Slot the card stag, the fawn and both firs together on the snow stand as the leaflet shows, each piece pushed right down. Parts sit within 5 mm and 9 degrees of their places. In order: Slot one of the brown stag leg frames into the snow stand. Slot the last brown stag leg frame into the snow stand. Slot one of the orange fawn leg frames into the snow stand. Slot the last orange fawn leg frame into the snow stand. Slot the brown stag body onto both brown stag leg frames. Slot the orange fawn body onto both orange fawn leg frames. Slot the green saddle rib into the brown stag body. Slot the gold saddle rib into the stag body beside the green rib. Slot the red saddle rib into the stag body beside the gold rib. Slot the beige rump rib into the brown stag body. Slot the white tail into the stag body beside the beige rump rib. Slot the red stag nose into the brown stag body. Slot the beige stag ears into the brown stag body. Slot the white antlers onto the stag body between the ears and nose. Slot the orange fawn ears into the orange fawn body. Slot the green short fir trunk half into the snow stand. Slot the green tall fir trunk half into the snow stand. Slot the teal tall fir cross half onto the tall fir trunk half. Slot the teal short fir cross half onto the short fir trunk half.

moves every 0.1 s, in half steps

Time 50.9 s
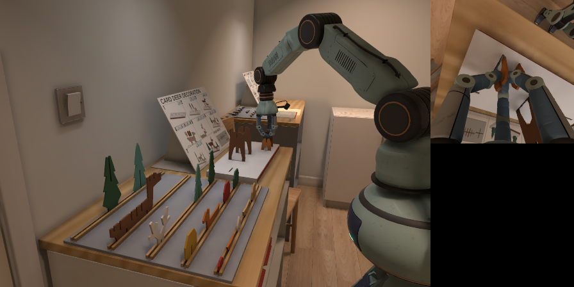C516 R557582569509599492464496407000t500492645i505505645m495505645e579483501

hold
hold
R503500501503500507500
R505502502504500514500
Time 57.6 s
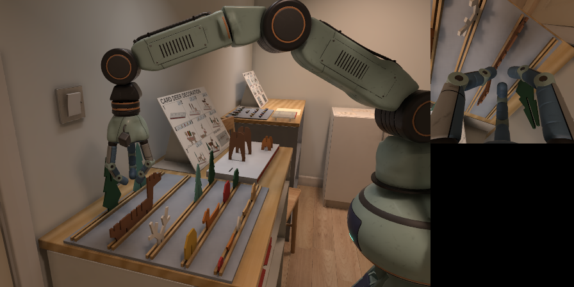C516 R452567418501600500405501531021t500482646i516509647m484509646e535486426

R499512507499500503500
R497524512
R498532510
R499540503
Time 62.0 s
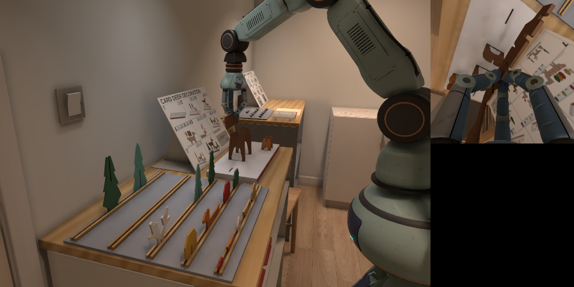C516 R517552528499600499406500535000t500491646i505504645m495504645e572459469

R541512567
R526520543
R514522522
R506516508
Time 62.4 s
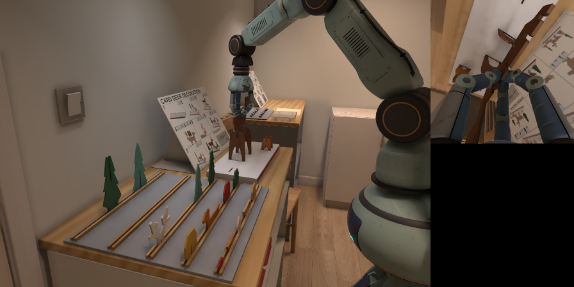C516 R524555538500600499406500535000t500491646i505504645m495504645e573462475

hold
hold
hold
R499502498502502499500
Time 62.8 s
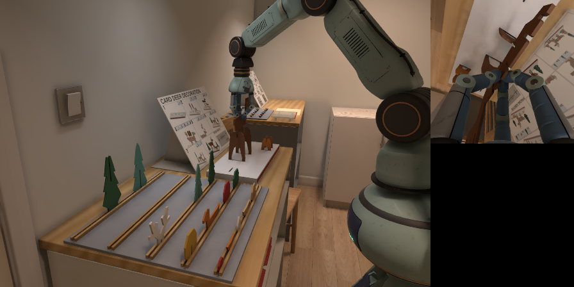C516 R524556539500600500407500536000t500491646i505504645m495504645e573462475

R499506498504504498500
R499510498
R499512498502502499500
R499518498
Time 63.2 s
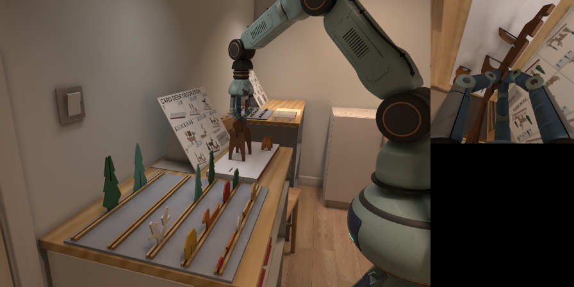C516 R524559538501600502407500537000t500491646i505504645m495504645e573462475

R500524500502500499500
R500528500
R500528500
R500526500
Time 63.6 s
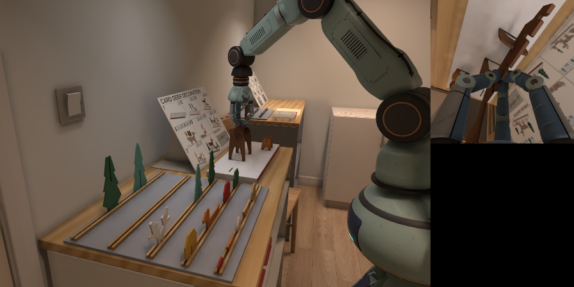C516 R524565538501600502407500537000t500491646i505504645m495504645e571464476

R500524500
R500522500
R499520498
R499512498
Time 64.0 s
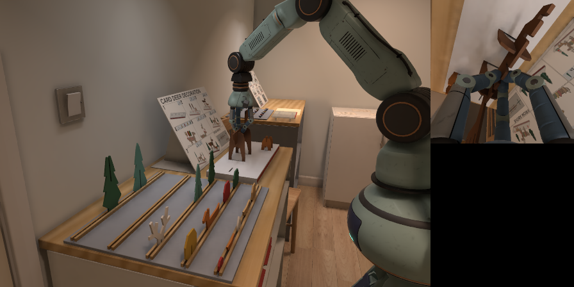C516 R524569538501600502407500537000t500491646i505504645m495504645e570465477

R500504500
hold
hold
Rt500516490i480488485m519488485
Rt500499500i499500500m501500500
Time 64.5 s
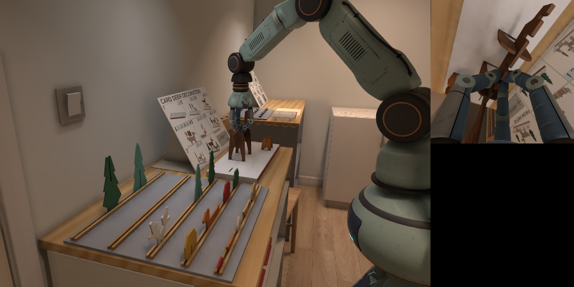C516 R524569538501600502407500537000t500490646i505504645m495504646e570466477

Rt500498500i502501500m498501500
Rt500497500i503502500m497502500
Rt500493500i507503500m492504500
Rt500492500i507503500m492503500
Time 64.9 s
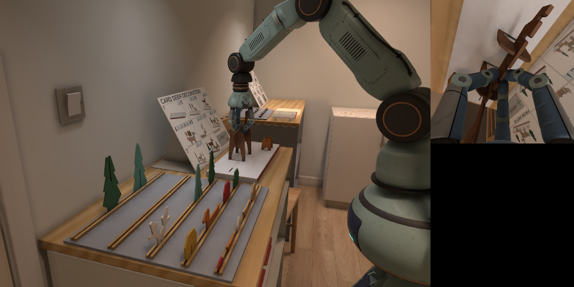C516 R524569538501600502407500537011t500484646i510507646m490507646e570466477

Rt500495500i506503501
Rt500499500i504502501
hold
Rt500501500
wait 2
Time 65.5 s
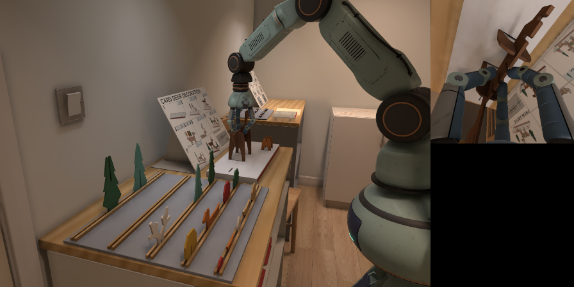C516 R524569538501600502407500537020t500482646i515509646m485509646e570466477

R500486500
R500470500
R500460500
R500454500
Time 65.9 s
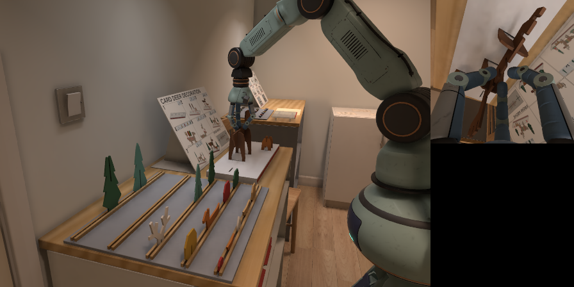C516 R524564538501600503407500537020t500482646i515509646m485509646e571464476

R500452500
R500450500
R500452500
R499452498i501500500m499501500
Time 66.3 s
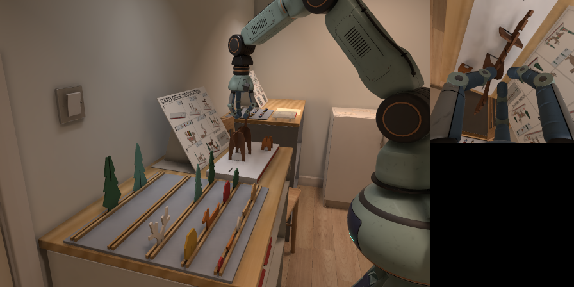C516 R524553538501600503407500537020t500482646i515509646m485509646e574461473

R497462488
R492474473
R487486447
R483494424
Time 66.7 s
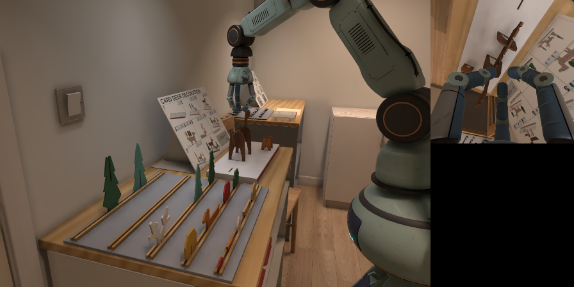C516 R522547532501600503407500537021t500482646i516509646m484510646e575457468

R478502407498498501500
R476508397
R476514392
R475516395498498501500
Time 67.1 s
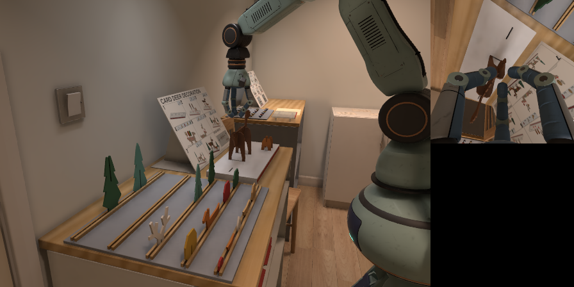C516 R518548510501600503407500537021t500482646i516509646m484510646e577452457

R474518393
R476518392
R477520394497498499500
R475522395
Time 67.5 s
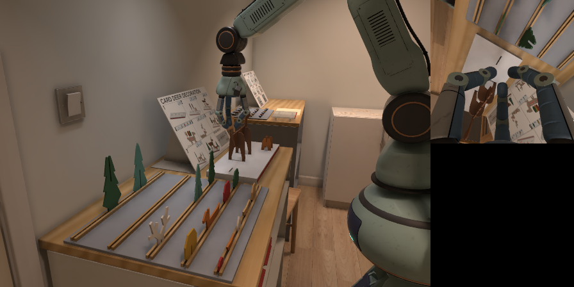C516 R512553487501600502406500535021t500482646i516509646m484510646e578449449

R475524395496498502500
R474524393
R476524397498498501500
R476526397
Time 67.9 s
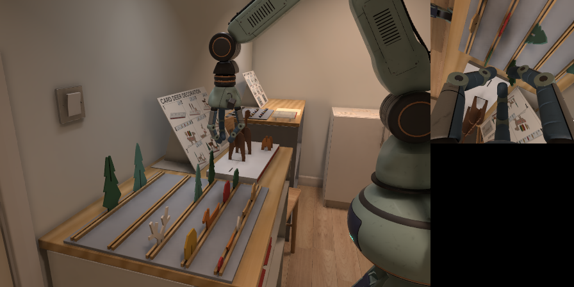C516 R507558463501600502406500534021t500482646i516509646m484510646e576449443

R476528397496498502500
R478530396
R477532399498498501500
R476534397498498501500
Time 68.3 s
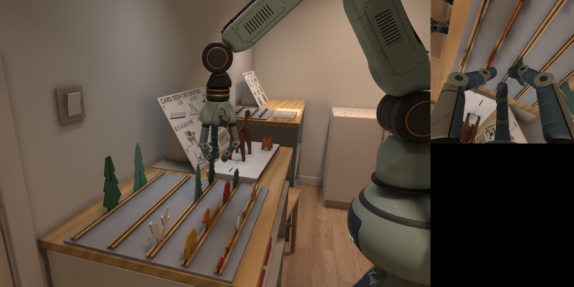C516 R501565441500600501406500533021t500482646i516509646m484510646e570451437

R476534397
R478536402496498502500
R480538417
R481538429498498501500
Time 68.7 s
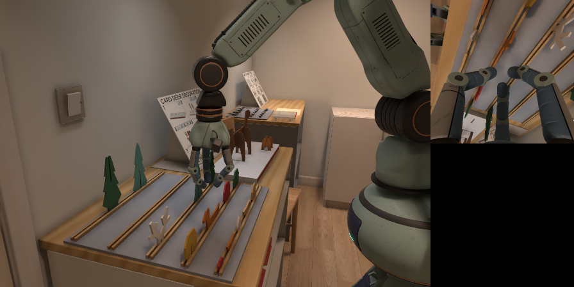C516 R496572420500600500405500532021t500482646i516509646m484510646e563456429

R489534450
R494528472
R498514490
hold
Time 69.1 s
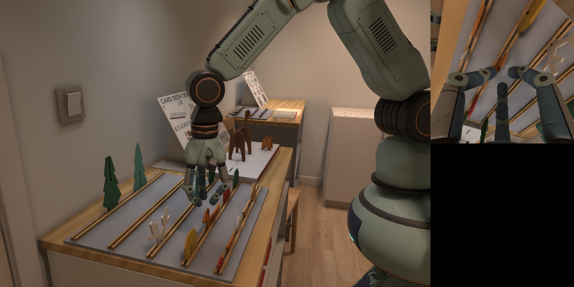C516 R495578412500600500405500531021t500482646i516509646m484510646e558459426

R500500500
hold
R500502500
R502510499
R503522497
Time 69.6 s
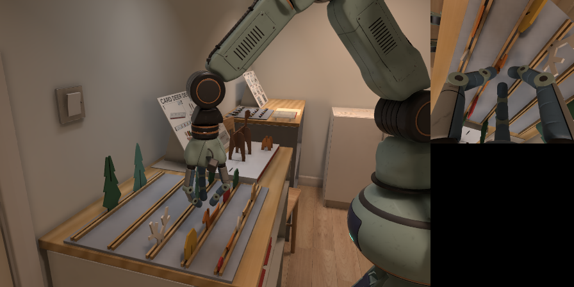C516 R495579412500600500405500531021t500482646i516509646m484510646e558460426

R501534497
R500540500t500504500i496498500m503498500
R500536500
R502526499t500504500i496498500m503498500
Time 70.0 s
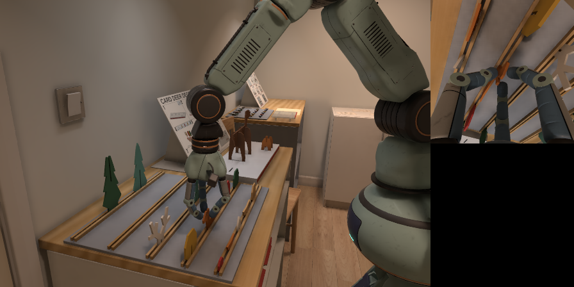C516 R495587412500600500405500531016t500485646i514508647m486508646e554463425

R502514499t500504500i496497500m504498500
Rt500504500i496497500m504498500
Rt500504500i496497500m504498500
Rt500499500i499500500m504497500
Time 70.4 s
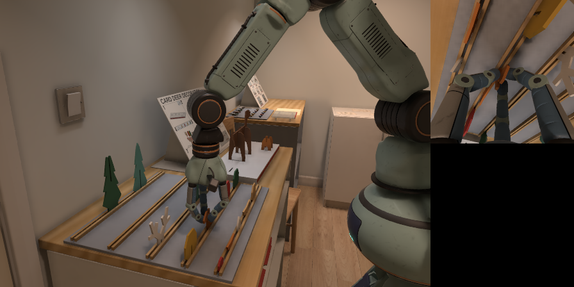C516 R495589412500600500405500531008t500488647i510506647m490507647e553464425

Rt500499500m504497500
Rm504497500
R498498501t500509496i490494494m508495495
R498486501t500521489i475485482m522487482
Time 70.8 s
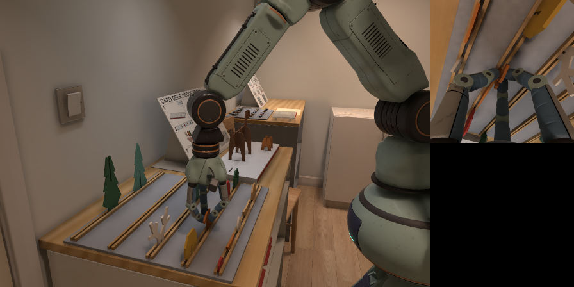C516 R495589412500600500405500531004t500488647i508505646m493505647e553464425

R501470502t500530479i466480468m532481467
R504454509t500530477i467480466m533480464
R508440523t500530478i467480466m533480465
R518436549
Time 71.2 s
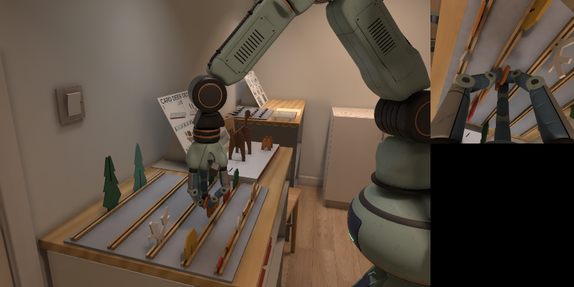C516 R496579414499600500405500531000t500491645i505504644m495504645e559459427

R526438574t500529479
R531448589500502500500
R534458595
R537468597
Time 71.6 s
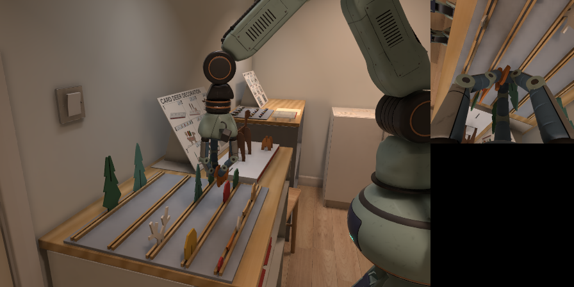C516 R502568432499600499405499532000t500491645i505504644m495504645e570451434

R538474599501502497500
R538480599
R538484599
R539486601
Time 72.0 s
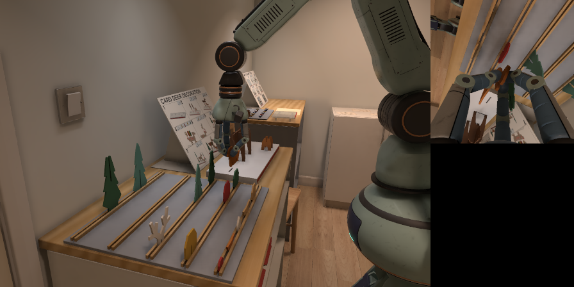C516 R511563454500600499406500533000t500491645i505504644m495504645e578448440

R540490603502502499500
R540492603
R540494605
R540498603502502499500
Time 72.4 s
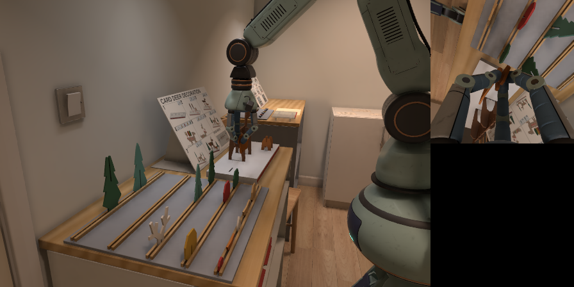C516 R520561476499600499406500534000t500491645i505504644m495504645e582447446

R539500601
R540500603
R540502603504502498500
R540506605
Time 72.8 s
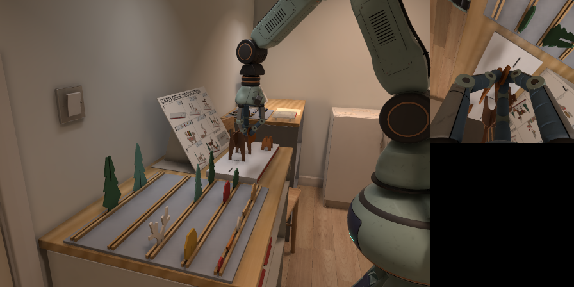C516 R529560498499600499406500535000t500491645i505504644m495504645e582448453

R540506603
R540508603
R540510603502502499500
R540512605
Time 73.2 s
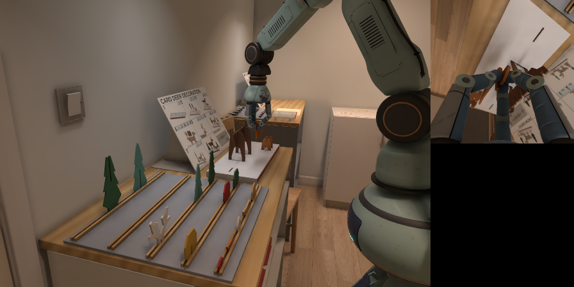C516 R538562521500600499407500536000t500491645i505504644m495504645e581452464

R540512603
R540516598
R539520597
R536522589
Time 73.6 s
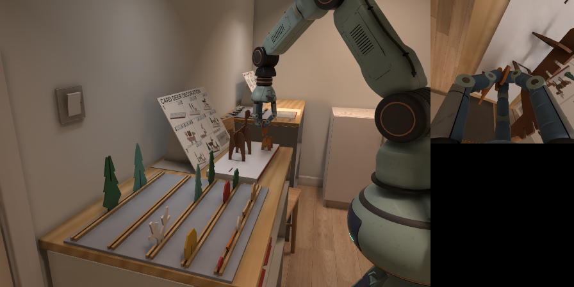C516 R546565543500600499407500536000t500491645i505504644m495504645e581459477

R528524573
R518526549
R510524528
R506514513
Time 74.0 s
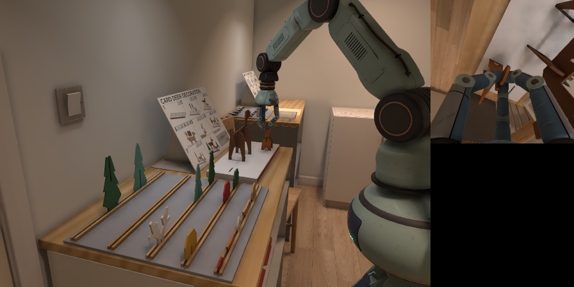C516 R551570555500600499407500536000t500491645i505504644m495504645e581466486

hold
R500500500
hold
hold
R497502499504498498500
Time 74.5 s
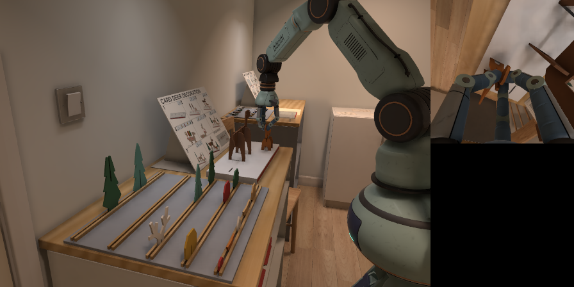C516 R551571555500600500407500536000t500491645i505504644m495504645e581466486

R497506497507496497500
R498512496
R500514500
R501518502502500499500
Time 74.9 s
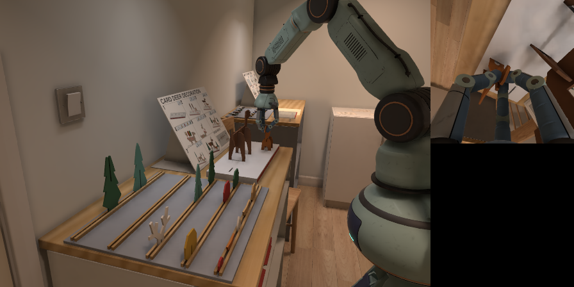C516 R551573555501600503406500534000t500491645i505504644m495504645e580466486

R500518500
R499518498
R500518500
R500518500
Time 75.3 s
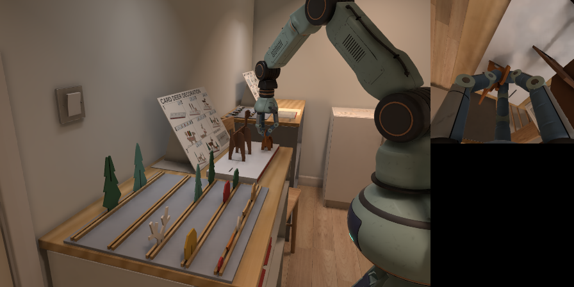C516 R551577555502600504406500534000t500491645i505504644m495504645e579467487

R500518500
hold
hold
R500502500
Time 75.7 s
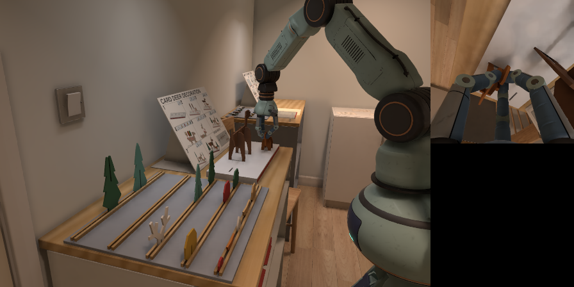C516 R551579555502600504406500534000t500491645i505504644m495504645e579468488

hold
hold
hold
Rt500516491i481488486m519488486
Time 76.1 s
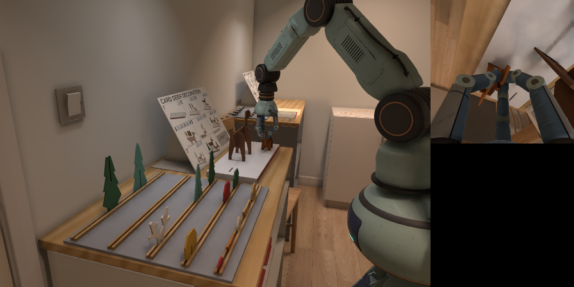C516 R551579555502600504406500534000t500491645i505504644m495504645e579468488

Rt500501500i499500500m501500500
Rt500498500i502501500m498501500
Rt500496500i503502500m497502500
Rt500494500i506503500m493503500
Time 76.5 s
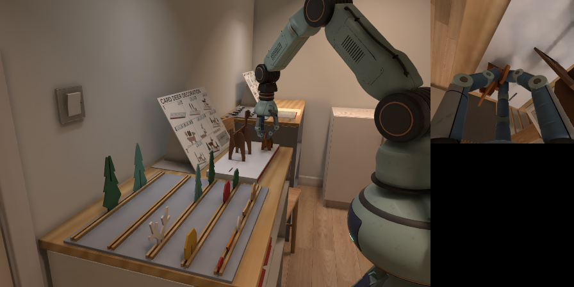C516 R551579555502600504406500534006t500487646i508506645m492506646e579468488

Rt500493500i507502501m493503500
Rt500496500i506502501
Ri504501501m496501501
Rt500500501
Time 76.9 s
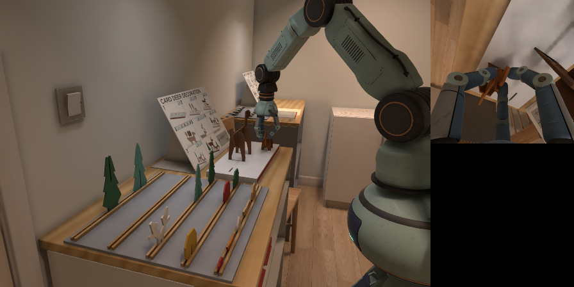C516 R551579555502600504406500534019t500482646i514509646m486509646e579468488

hold
Ri501500500
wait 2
R500484500
R500470500i501501500m499500500
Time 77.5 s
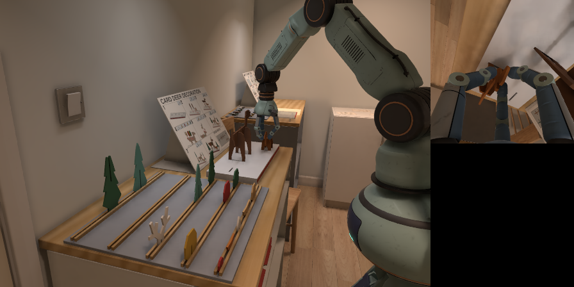C516 R551578555502600504406500534020t500482647i515509646m485509647e579468487

R500458500
R498454496
R491460480
R482468460498500501500
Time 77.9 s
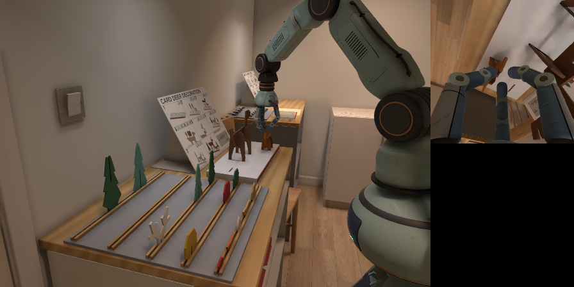C516 R550568552502600504406500534021t500482647i516510646m484509647e581462481

R471476436
R462484416
R457490405498498501500
R456496401
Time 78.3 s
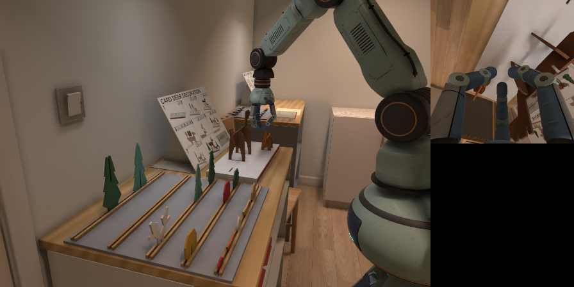C516 R542565536501600504406500534021t500482647i516510646m484509647e580457472

R458500401
R457504399496498500500
R455506400
R455510400
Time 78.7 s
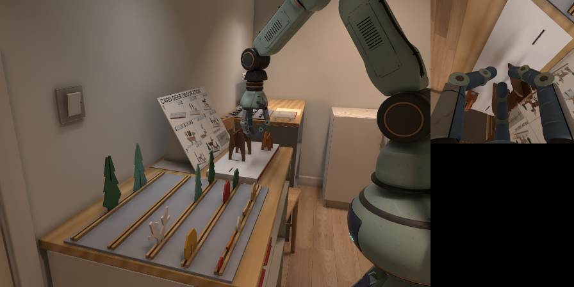C516 R533566514501600502406500533021t500482647i516510646m484509647e579452461

R457512399496498502500
R456514401
R456520401
R457524405496500502500
